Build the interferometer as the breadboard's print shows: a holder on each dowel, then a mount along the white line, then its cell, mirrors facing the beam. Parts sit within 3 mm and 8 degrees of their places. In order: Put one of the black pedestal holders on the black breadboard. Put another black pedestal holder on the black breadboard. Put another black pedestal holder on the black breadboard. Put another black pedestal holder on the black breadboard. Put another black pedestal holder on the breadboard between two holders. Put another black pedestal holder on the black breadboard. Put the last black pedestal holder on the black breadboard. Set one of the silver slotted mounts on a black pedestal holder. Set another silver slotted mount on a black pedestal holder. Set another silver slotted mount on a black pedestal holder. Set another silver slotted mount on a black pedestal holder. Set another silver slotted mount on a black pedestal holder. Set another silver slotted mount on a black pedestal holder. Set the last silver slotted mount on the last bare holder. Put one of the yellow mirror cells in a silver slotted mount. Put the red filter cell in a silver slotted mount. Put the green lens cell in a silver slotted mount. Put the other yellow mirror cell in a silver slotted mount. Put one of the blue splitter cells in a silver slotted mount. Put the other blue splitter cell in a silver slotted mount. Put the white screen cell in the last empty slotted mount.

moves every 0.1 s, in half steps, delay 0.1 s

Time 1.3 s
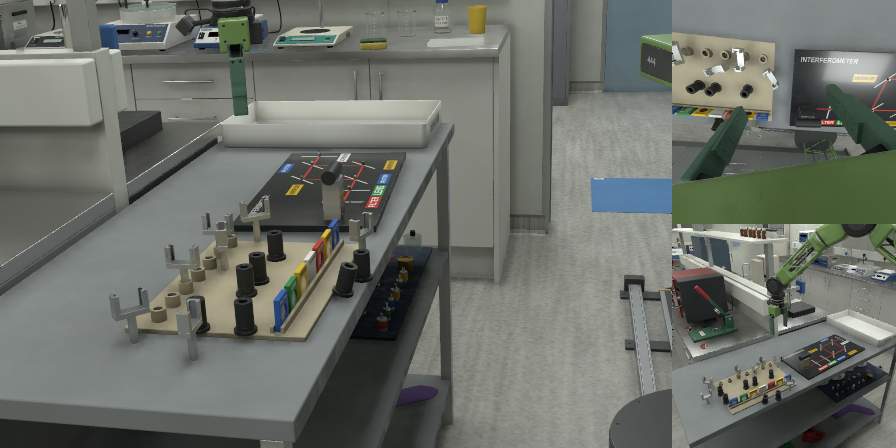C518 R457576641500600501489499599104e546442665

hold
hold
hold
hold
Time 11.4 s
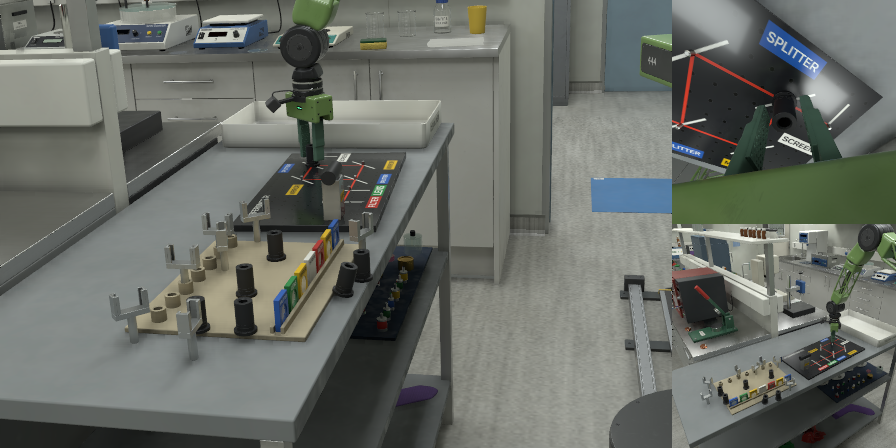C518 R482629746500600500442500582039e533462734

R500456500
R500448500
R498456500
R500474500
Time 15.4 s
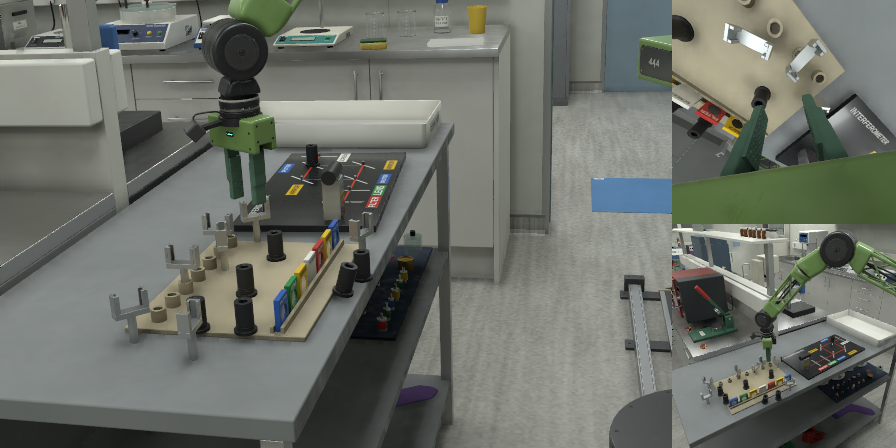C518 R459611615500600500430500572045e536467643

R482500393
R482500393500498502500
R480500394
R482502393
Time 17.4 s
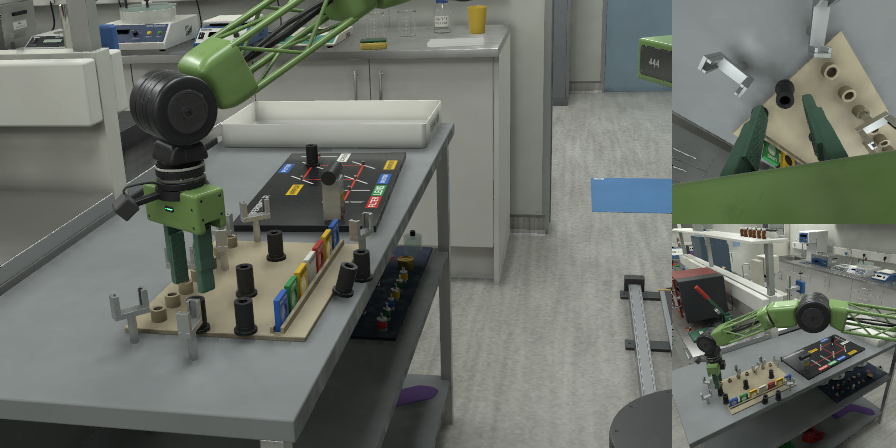C518 R446619547500600500428500569045e538518605

R500548502
R500544500500500502500
R500538500
R500528500
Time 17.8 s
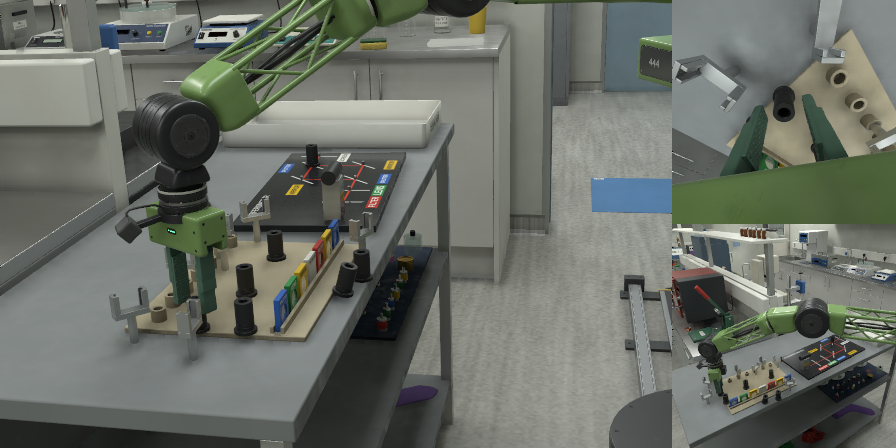C518 R446627547500600500428500569045e538524605

R500512500
hold
R500500500500500500471
hold
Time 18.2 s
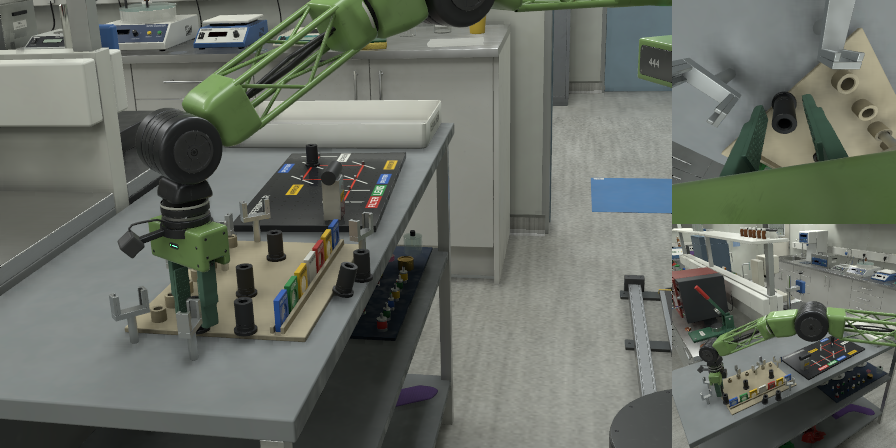C518 R446631547500600500428500569045e537526604

hold
hold
hold
hold
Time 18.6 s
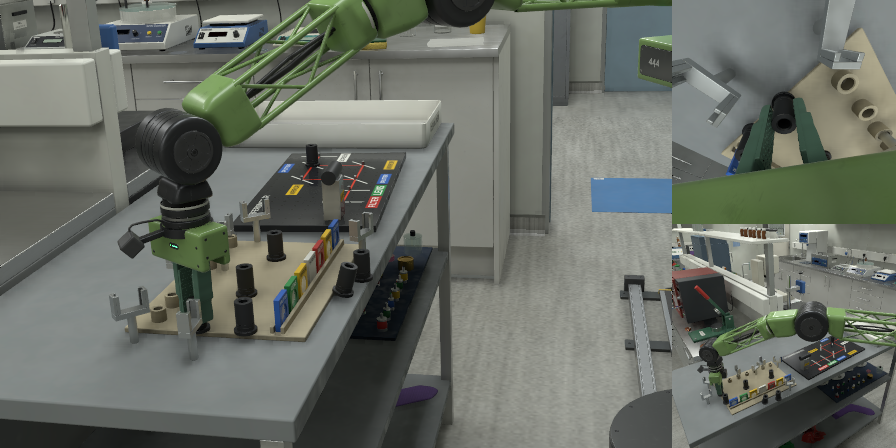C518 R446631547500600500428500569024e537527604

hold
R500500500500500500490
hold
hold
hold
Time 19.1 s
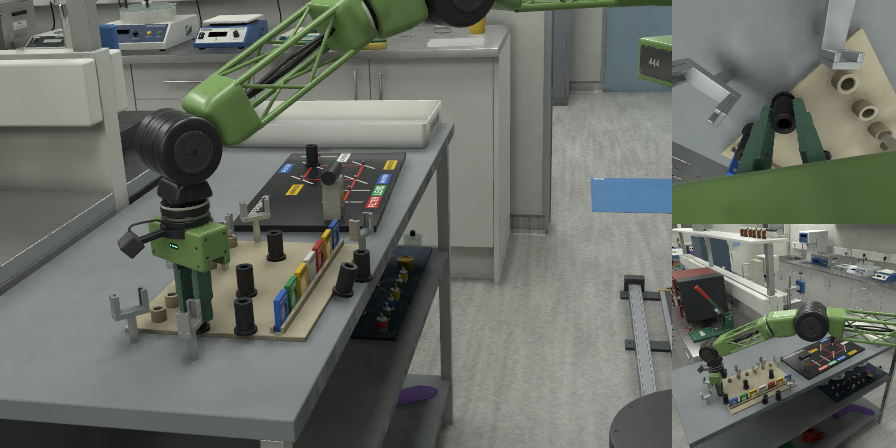C518 R446631547500600500428500569023e537527604

hold
R500480500
R500458500
R501434504
R503424508
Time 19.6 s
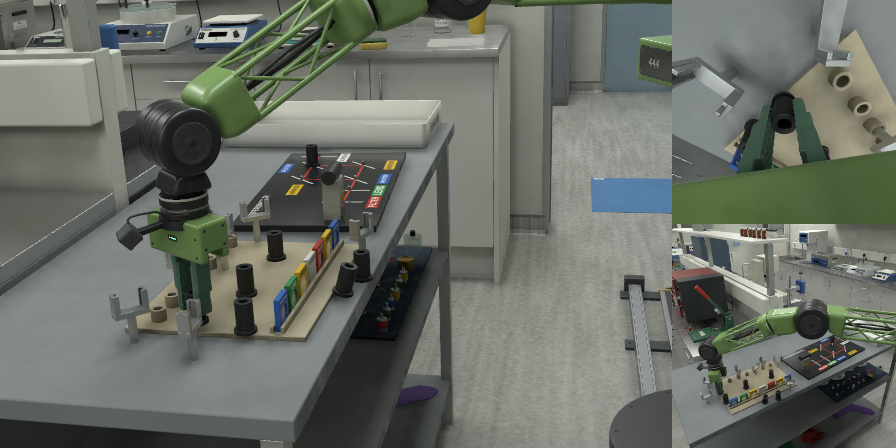C518 R446627547499600500428499569023e538523605

R505408518
R511404531
R518422556
R528450579
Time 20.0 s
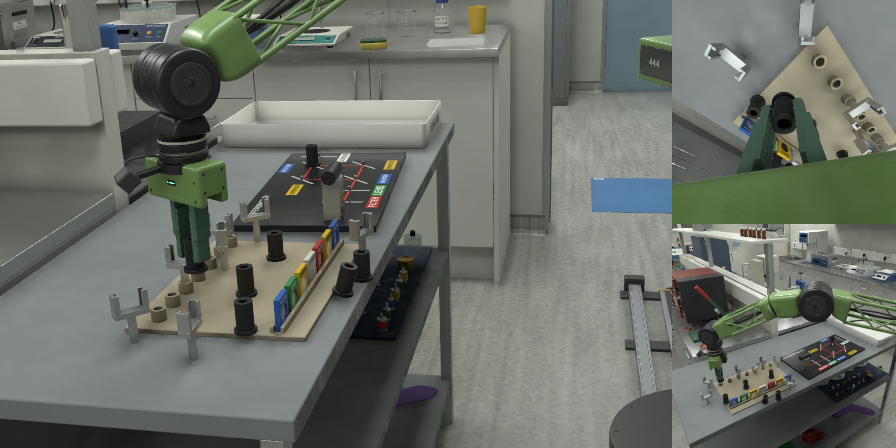C518 R447611550499600500428499569023e540504608

R532474594
R535490600
R536500604
R536500604
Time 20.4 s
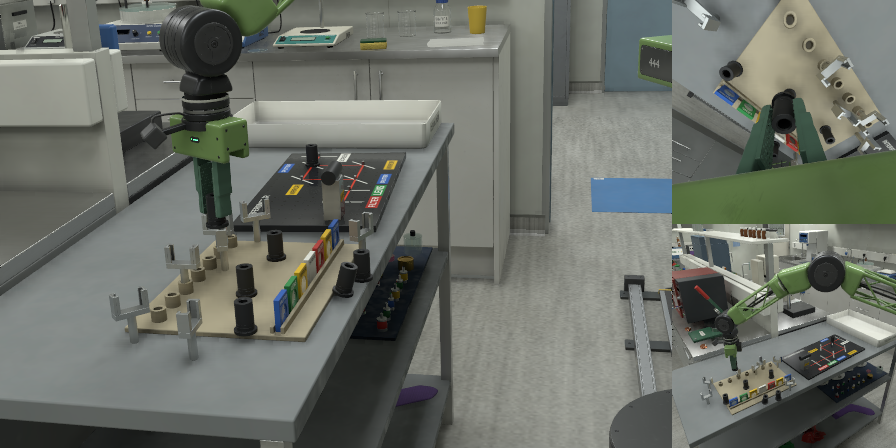C518 R454601570499600500428499569023e542480619

R533498602
R533500602
R533500602500498498500
R535498602
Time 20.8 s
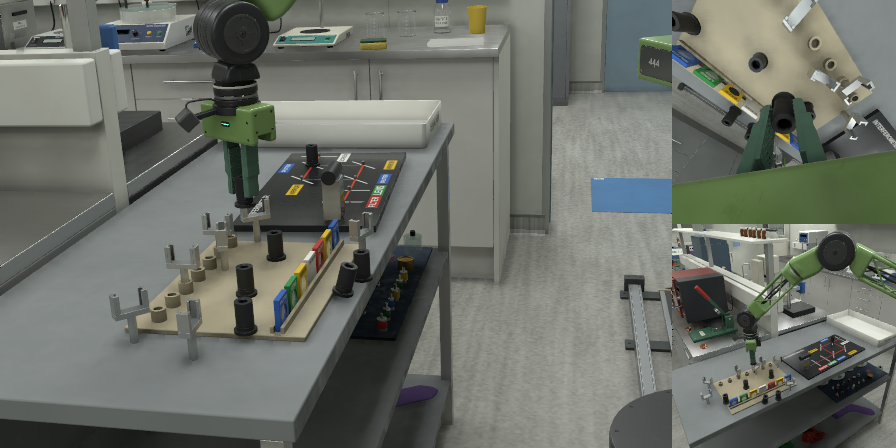C518 R462601593499600500428499569023e543464631

R535498602
R534500604
R534500604
R533500602
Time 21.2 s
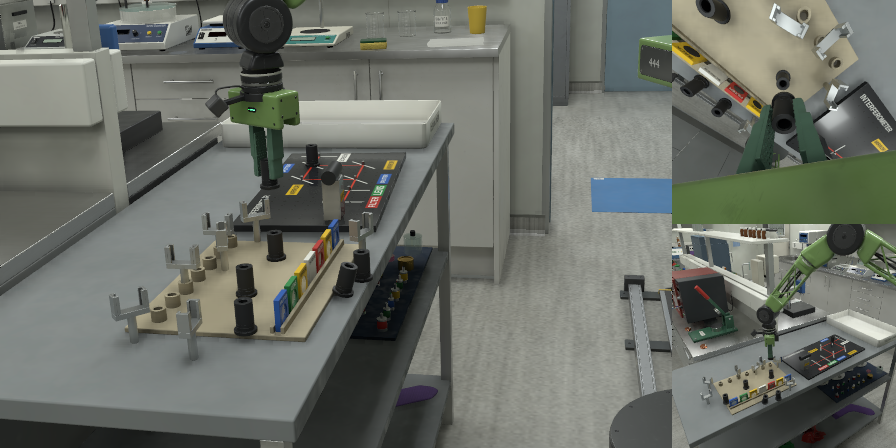C518 R469601612500600499427500569023e544454644

R535500602
R535500602
R534498604
R533498602
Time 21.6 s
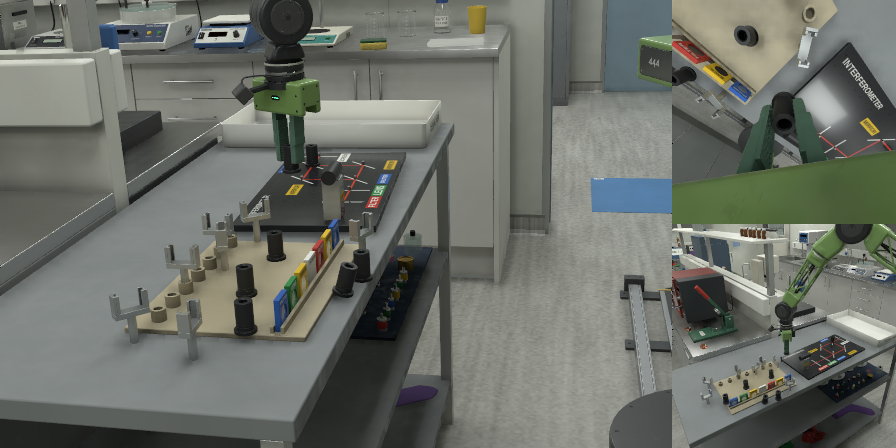C518 R478602638500600499427500569023e545446657

R533500602502498500500
R535500602
R535500602
R533498602
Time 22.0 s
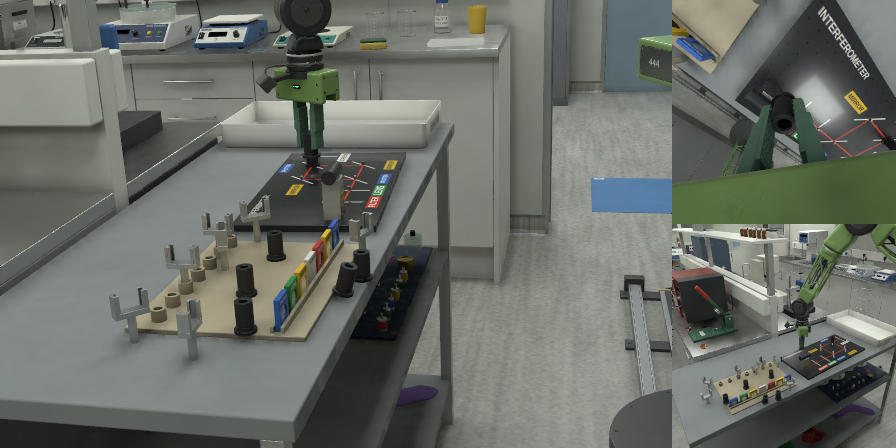C518 R485602660500600500427500568023e545440671

R533500602
R535500602
R536500604
R534500604
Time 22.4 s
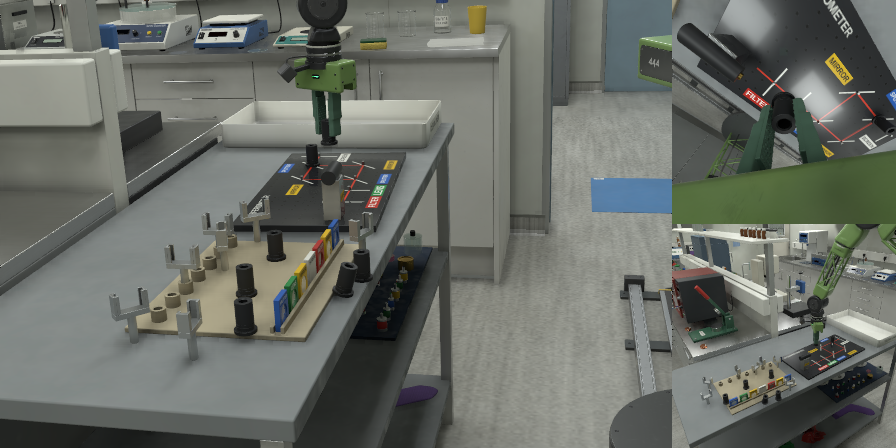C518 R493602683500600500427500568023e547436687

R533506602
R533514596
R526542579500498500500
R519570558
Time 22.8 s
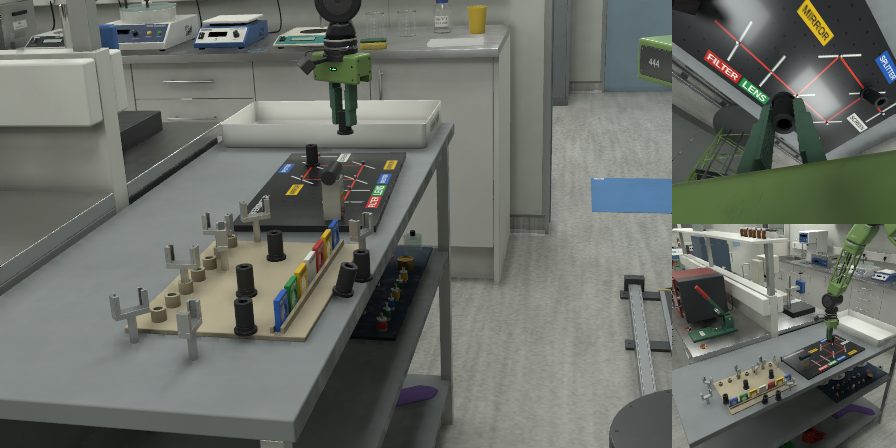C518 R501603705500600500427500568023e548434703

R509578533
R506568515
R503552506
R500540502
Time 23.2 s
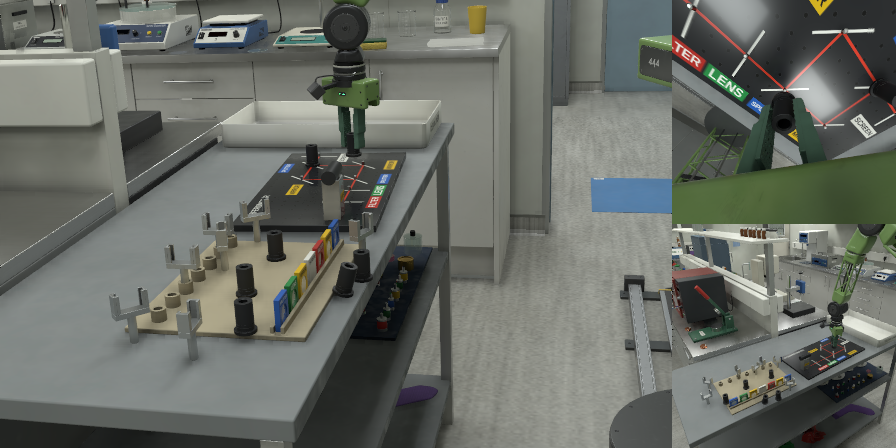C518 R504616713500600500426500567023e540445710

R500520500
hold
hold
hold
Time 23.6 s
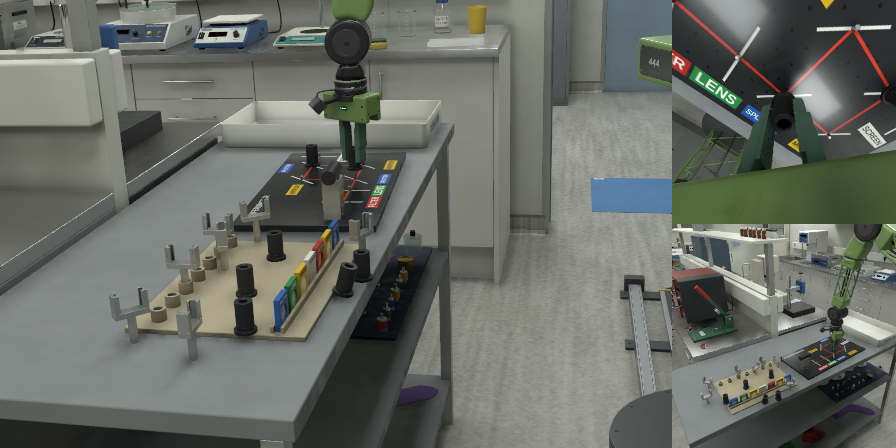C518 R504624714500600500426500567023e537450710

R500500500
R500504500
R502514500
R502520500
R500518500
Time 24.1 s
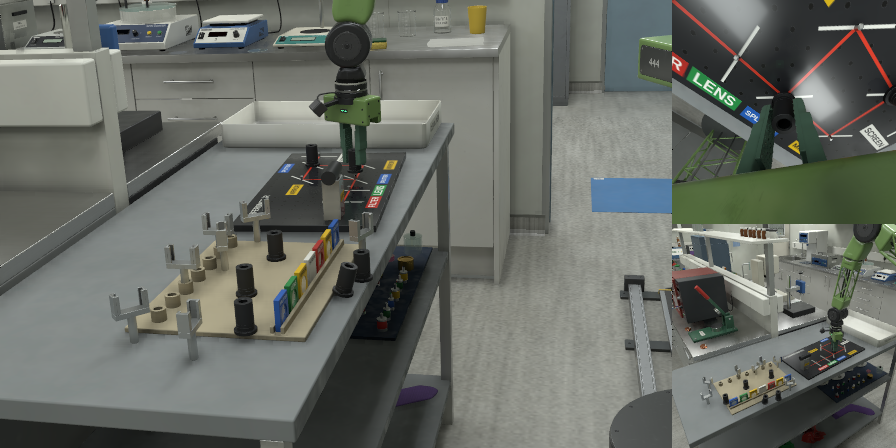C518 R504626714500600500426500567023e537451711

R500516500
R500514500
R500512500
hold
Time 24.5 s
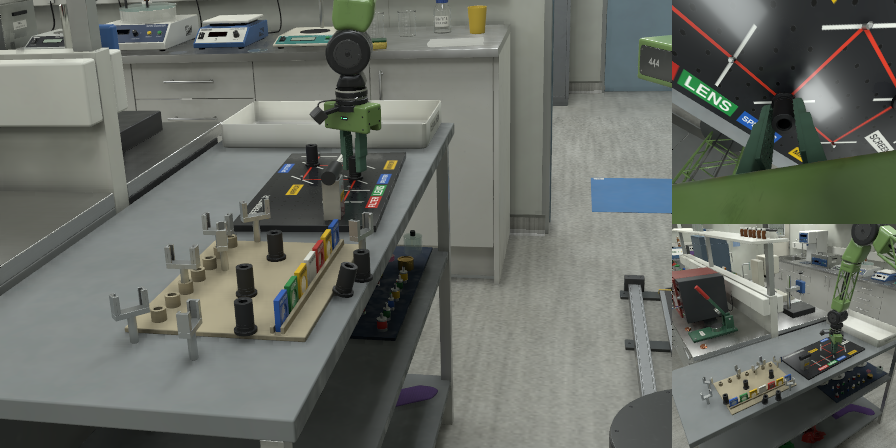C518 R504629714499600500426500567023e535454711

hold
R500500500500500500515
hold
hold
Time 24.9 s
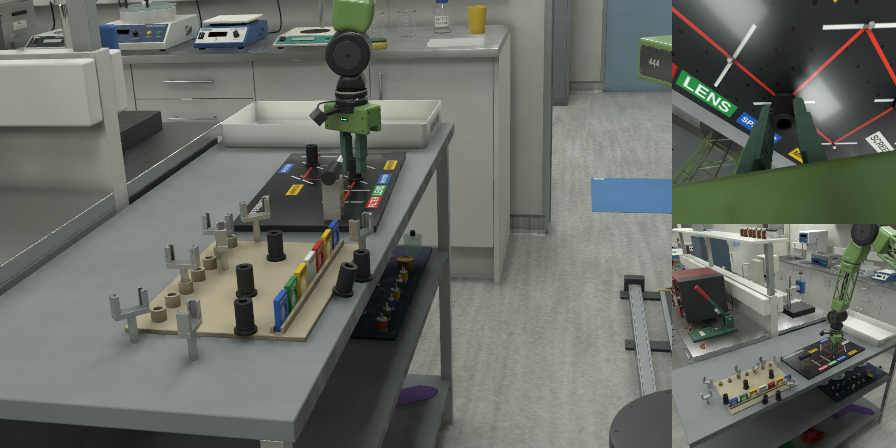C518 R504629714500600500426500567028e534454711

hold
hold
hold
R500480500
R500458500
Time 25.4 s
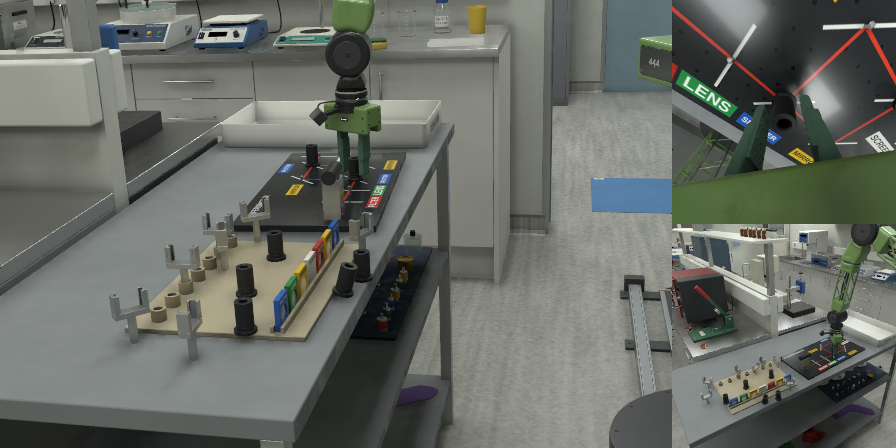C518 R504629714500600500426500567039e534454711

R501436496
R498424488500500498506
R489420465
R481428440
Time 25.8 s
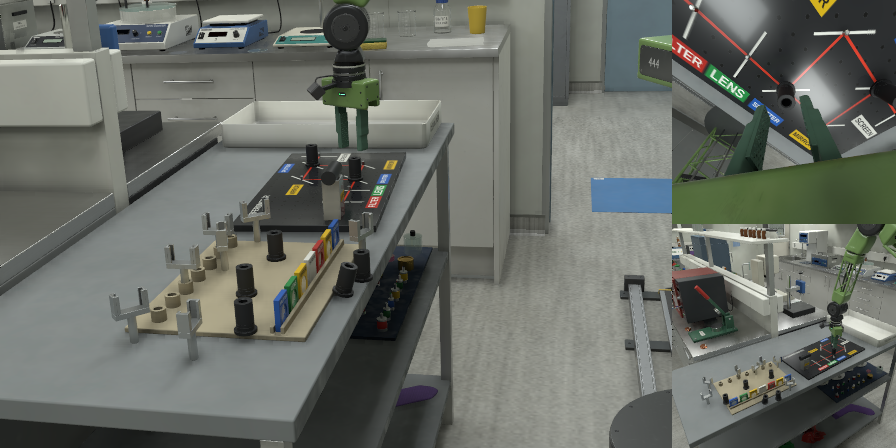C518 R504616713500600500426500567039e541444709

R473454415
R469480401500502500500
R468494396
R468498394
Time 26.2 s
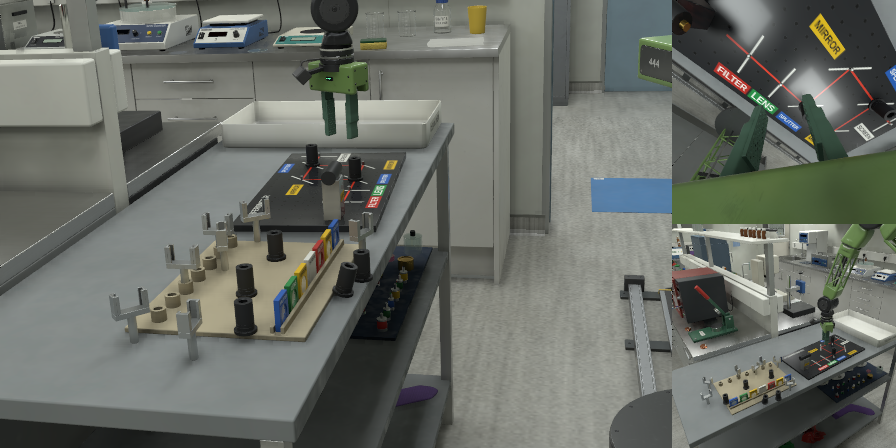C518 R498606696500600500426500568045e545437696

R468500396
R468502396
R468502396
R468500396
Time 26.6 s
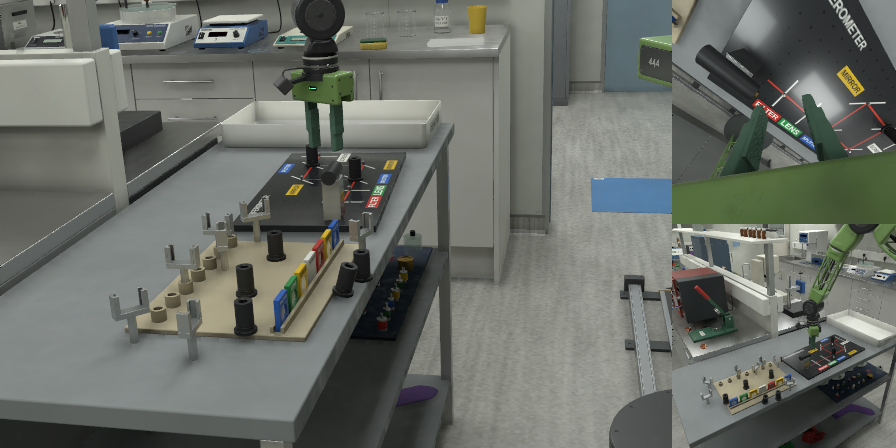C518 R491605673500600500427500568045e544440679

R468500396
R468500396
R468500394500502500500
R466500394
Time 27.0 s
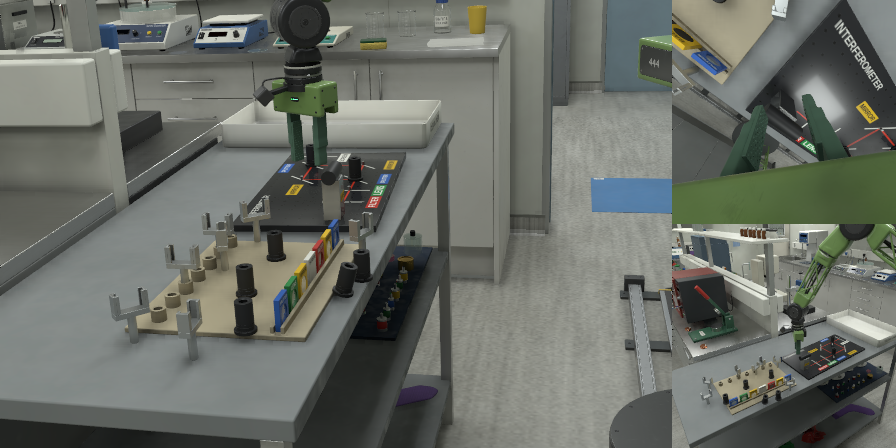C518 R484605650500600500427500568045e544444664

R466500396
R469502398
R468502396
R468500394
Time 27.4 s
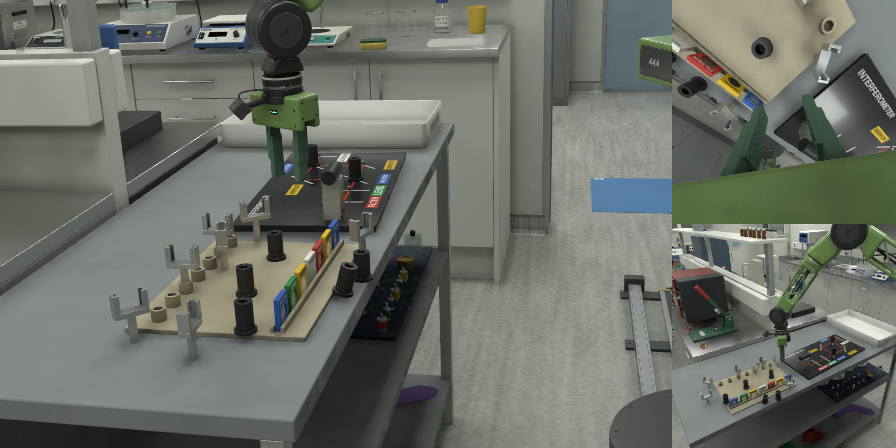C518 R475605624501600501427500569045e543451649

R468500396
R468500396
R468502396498502502500
R468504396
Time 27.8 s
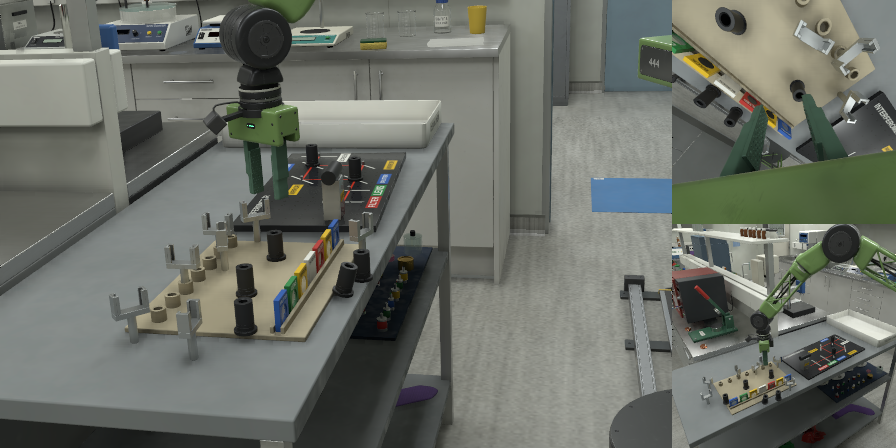C518 R468605601501600501427500569045e543460636

R471512399
R470524407
R477542431
R485552456
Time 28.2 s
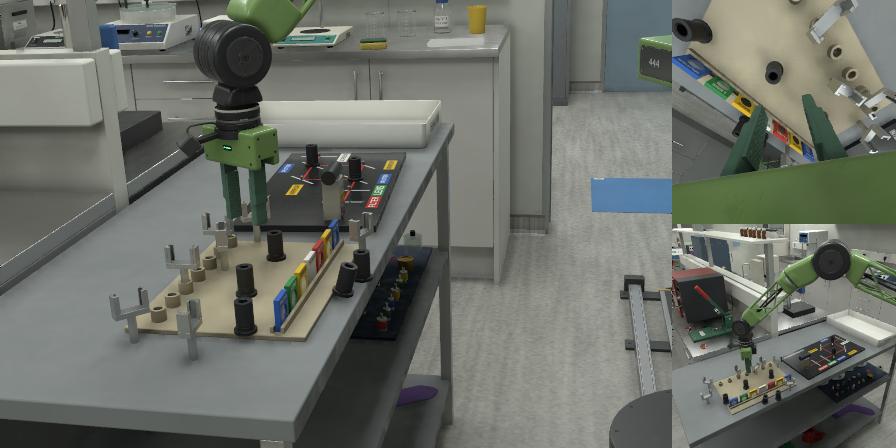C518 R461609580500600500428500569045e542473623

R493548479
R497538492
R500520498
R500506500500500500500
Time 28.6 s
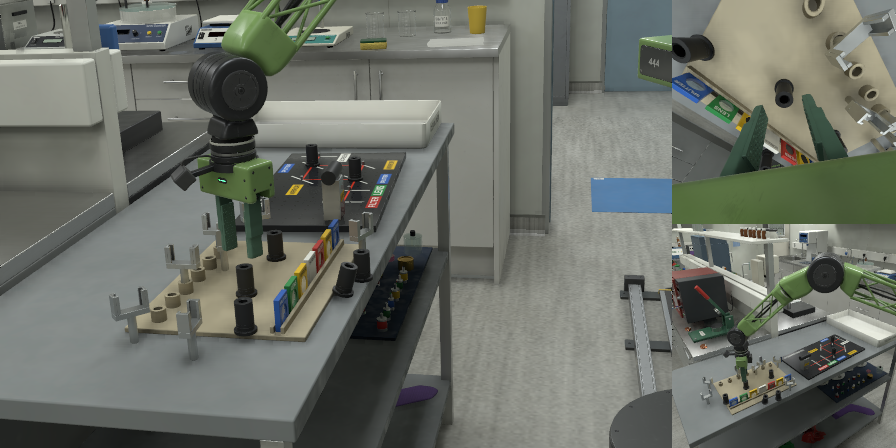C518 R460619575500600500428500569045e540483619

hold
hold
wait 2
R500516500
R500534500
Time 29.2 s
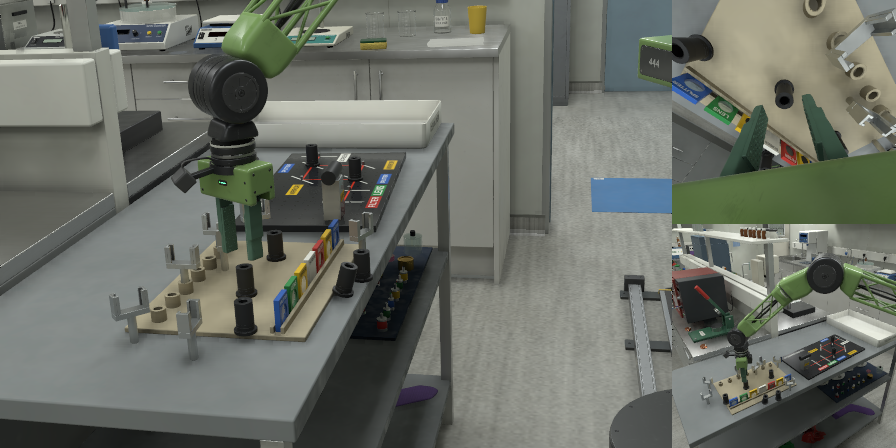C518 R460619575500600500428500569045e540484619

R500546500
R500546500
R500538500
R500526500
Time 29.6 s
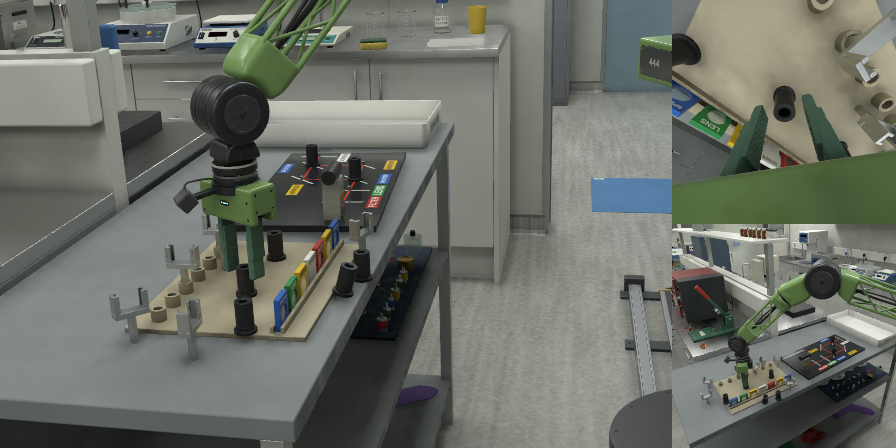C518 R460627575500600500428500569045e538490618

R500514502
hold
R500500500
R500498498500500500471
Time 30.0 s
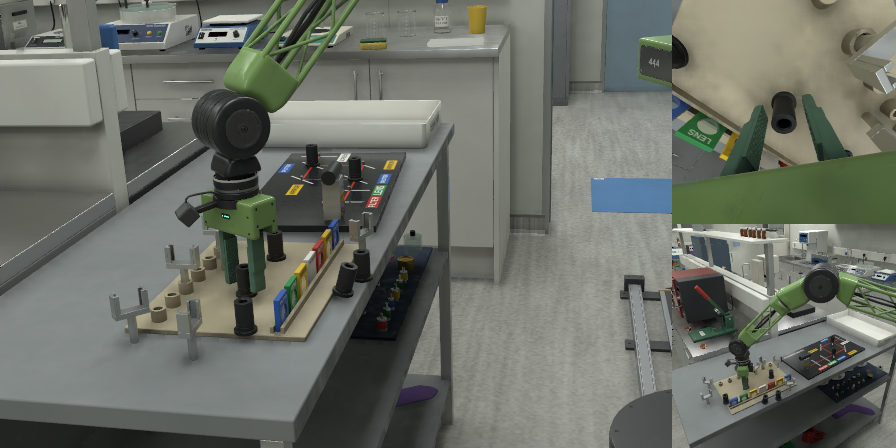C518 R460631575500600500428500569045e537493617

hold
hold
hold
hold
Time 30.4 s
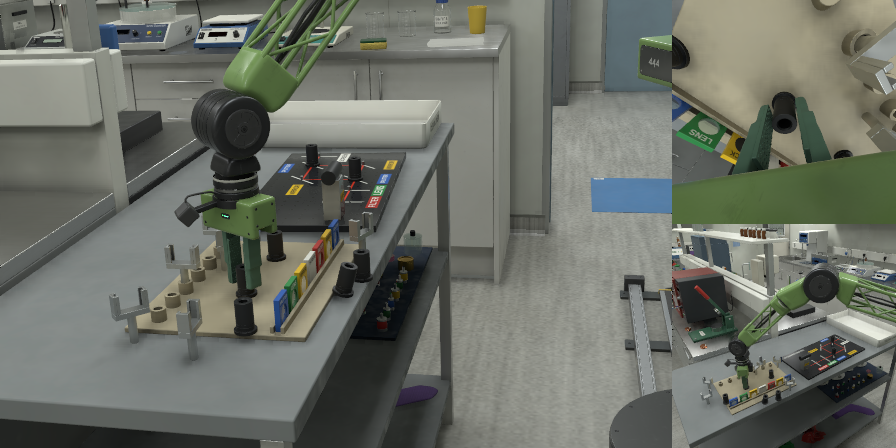C518 R460631575500600500428500569024e537493617

hold
hold
hold
R500480502
